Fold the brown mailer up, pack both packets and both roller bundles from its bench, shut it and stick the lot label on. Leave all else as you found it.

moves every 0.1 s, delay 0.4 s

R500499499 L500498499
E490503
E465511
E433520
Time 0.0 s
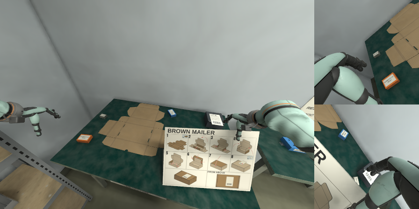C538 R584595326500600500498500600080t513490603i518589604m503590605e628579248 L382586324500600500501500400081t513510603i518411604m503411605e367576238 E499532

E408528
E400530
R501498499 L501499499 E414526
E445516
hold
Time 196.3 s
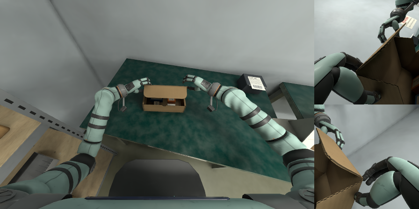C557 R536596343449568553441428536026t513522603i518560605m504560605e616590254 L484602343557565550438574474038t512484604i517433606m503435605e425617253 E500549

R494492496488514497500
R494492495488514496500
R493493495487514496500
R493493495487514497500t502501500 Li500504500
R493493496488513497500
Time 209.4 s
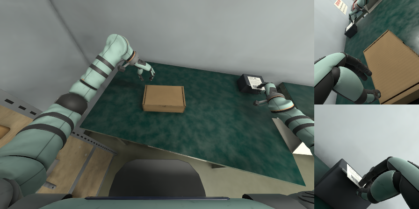C557 R655620357520574564522433571003t513530604i517545605m503548605e625579246 L484598354500600500401500487031t513482604i518439605m503439606e423577297 E500549

R499482497
R498480493i500492497m500497499
R496476488
R496475486
R496475485
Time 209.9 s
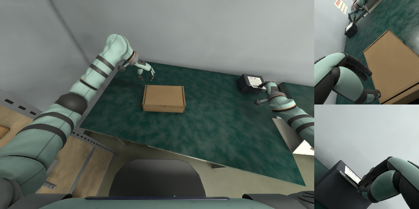C557 R655617357520574564522433571000t513534603i517545605m504546604e626576245 L484598354500600500401500487031t513482604i518439605m503439606e423577296 E500549

R496473484t501506498
R494468481e507461486
R490466478e505454486
R477473482501499499500
R464482488502498499500
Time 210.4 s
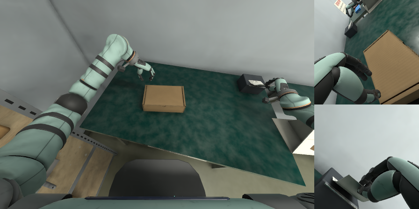C557 R654606352520574564523433571000t513534603i518542605m504545604e632562239 L484598354500600500401500487031t513482604i518439605m503439606e422577297 E500549

R456491493503498500500
R451496497503498500500
R448498499503498499500e501512504
R448498499503498499500e501518506
R448498498504497499500e500525506
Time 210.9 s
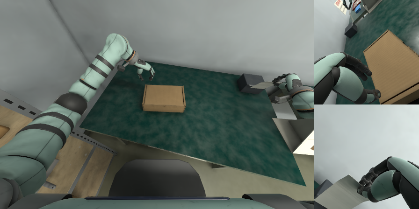C557 R644592343520573565521432570000t513534603i518542605m504545604e634541233 L484598354500600500401500487031t513482604i518439605m503439606e422577297 E500549

R448499498504497500500e499530508
R448498499503497500500e497534510
R447499499503497499500e494538514
R448499499504498499500e491539517
R448499498504498500500
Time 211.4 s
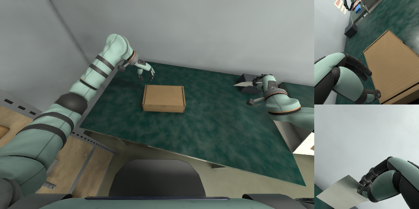C557 R614592342518568571518427566000t513534603i518542605m504545604e634551235 L484598354500600500401500487031t513482604i518439605m503439606e423577296 E500549

R448498498503497500500
R448499499503497499500e480540523
R448499499504498499500e476538525
R448499499504498500500e472536525
R448498499503497500500t500505499i499494497m500497499
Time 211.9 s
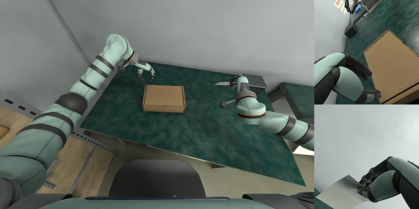C557 R588592342517564575515423562000t513534603i518542605m504545604e630568242 L484598354500600500401500487031t513482604i518439605m503439606e423577296 E500549

R448499498503497499500
R449499498503498499500e463527523
R448499499504498500500e462522524
R448499499504497500500t501507498i499494498e460519522
R449499498503497499500e459517520
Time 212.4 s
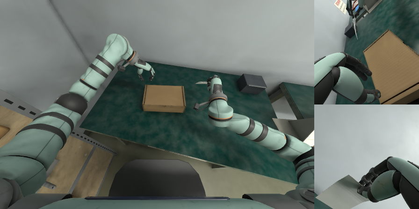C557 R560592342514559579511419558000t513534603i518542605m504545604e615589255 L484598354500600500401500487031t513482604i518439605m503439606e423577296 E500549

R449499498503497499500e459513518
R451500499503498499500i500492497m500497499e460510516
R461506499503498500500e468507510
R473512498e480505504
R487508498
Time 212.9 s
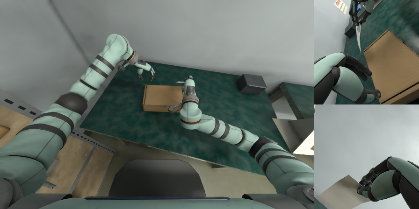C557 R529592342512553584508415553000t513534604i517542605m504544604e589604268 L484598354500600500401500487031t513482604i518439605m503439606e423577296 E500549

R497502499500499500500
hold
hold
hold
hold
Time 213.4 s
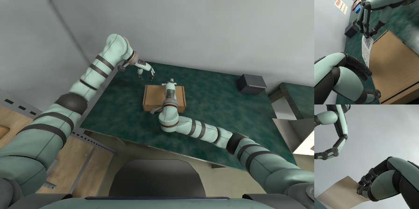C557 R513596342510550586506413550000t513533604i518541605m504544605e579607271 L484598354500600500401500487031t513482604i518439605m503439606e423577296 E500549

R501499499
hold
R501499499
hold
hold
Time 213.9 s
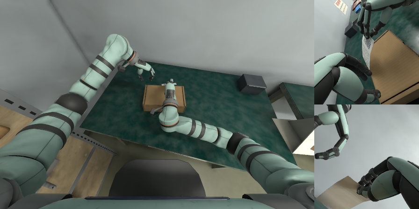C557 R514596342510550586506414550000t513533604i518541605m504544605e579606271 L484598354500600500401500487031t513482604i518439605m503439606e423577296 E500549

R500505499 L516503498
R500512498 L533507498
R501513496501500500500 L539508497
R501512494 L539507497
R500512491502500500500 L538507497
R499511489502500500500 L536508497
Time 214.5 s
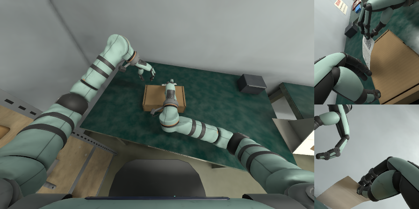C557 R514597342510550586506414550000t513533604i518541605m504544605e579607270 L487599354500600500401500487031t513482604i518439605m503439606e425577297 E500549

R499511489503500500500 L530510497
R499512489503500499500 L523512497
R499513490503500499500e501502496 L513514498
R499513492503500500500 L505516499
R499513493504500500500 L501517499
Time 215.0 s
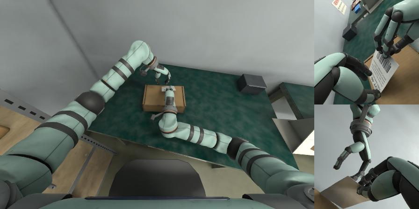C557 R514605338510548587506412548000t513533604i518541605m504544605e579609266 L508604353500600499401500487031t513482604i518439605m503439606e440577298 E500549

R499513494503500499500 L500515498
R500507496 L499512498
R500501498501500500500 L499509499
L499507499
R500499499500500500500 L500506499
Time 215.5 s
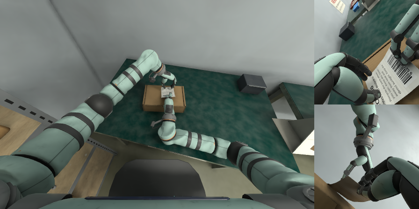C557 R513612334510542590505409542000t513533604i518541605m504544605e579611262 L515613353500600500401500487031t513482604i518439605m503439606e446579297 E500549

L500504499
Lm500499500
R499498499
hold
Li500499500
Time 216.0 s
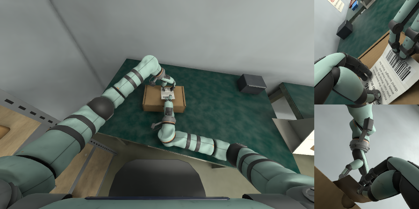C557 R513615333511541591505409540000t513533604i518541605m504543604e579612262 L515619353500600500401500487030t513482604i518440605m503440605e447581296 E500549

Lt500499500m500498501
Li499498500
L499502499
hold
hold
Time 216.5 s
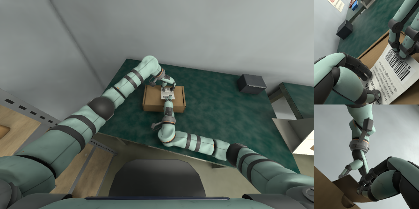C557 R513615333511541591505409540000t513533604i518541605m504543604e579612262 L515619353500600500401500487030t513482604i518440605m503440605e447581296 E500549

R500497500t500504498i499496498m500499499 Lm500498501
R500496500t499500500i500499500m500499500 Li500499501
R500496500t500499500i500501500m500501500 Lm500497502
R500496500t500498500i500502500m500502500
R500496501t500498500i500503500m500503500 Li501499500
R500496501t500497500i500504500m500504500
R500496501t500491500i500511501m500510501
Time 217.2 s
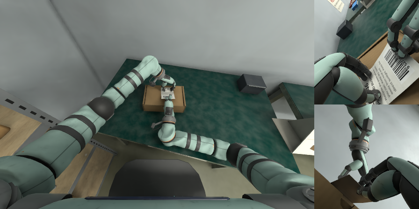C557 R514614334511541591505409540000t513532604i518542605m504543604e579612262 L515619354500600500401500487030t513482604i517439605m503440605e447581296 E500549

Rt500484500i500516501m500513501
R500497501t501477499i500519501m500514501 Lm500496501
R500496501t501473498i500519500m500515501
R500496501t501477497m500514500 Lt500501500
R500496500t501484497
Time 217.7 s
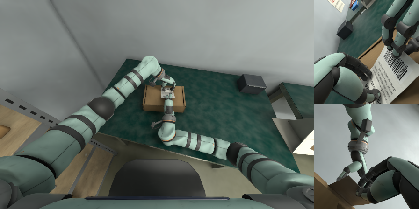C557 R513612334510541591505409540007t512528604i518547605m504548604e579612263 L515619354501600500401501487030t513482604i518439605m504440605e447581296 E500549

R500496500t502498499i499503499
R500497500t501502501 Li499500500
R500496501t501504501 Lm500496502
R500496501t499507501
Rt499507501
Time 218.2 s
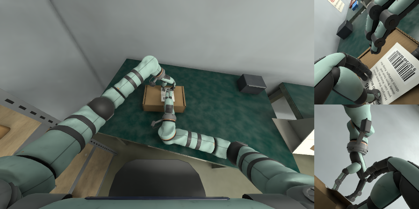C557 R514611335511541591505409540060t513498603i518571606m504570606e579611263 L515619354500600500401500487030t513482604i518439605m504440605e447581296 E500549

Lt500501501
Rt499503501
Lm500495502
hold
R500498496t500496500i500505501m500505500 L499503498m499495502
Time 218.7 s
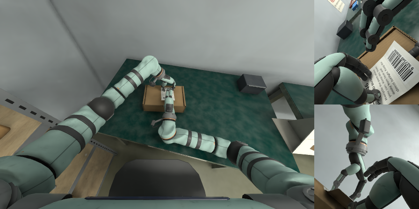C557 R514610336511541591505409540055t514504604i518572605m504571605e580611264 L515619354500600500401500487030t513482604i517439605m504440605e447581296 E500549

R500498490
R501498486i500504500e503502496 Lt500501500
R502498485m500502500e505501495 L499503499
R510493485e511500493
R521486486e522496492 Lt500502500m500495502
